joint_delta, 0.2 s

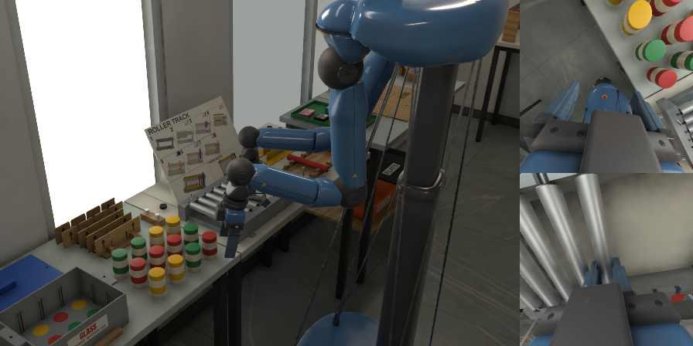R joints -30 13 80 0 -94 37, 458 3 55, 0 0 -100, -12 -99 0, 24. L joints 40 -15 127 0 -103 -1, 302 401 148, 13 11 -99, 64 -77 0, 94. Torso joints 777. Base. Camera -411 1544 1081, 42 -78 -47, -88 -48 2

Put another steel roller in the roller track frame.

R501501498501501499515 B500500500
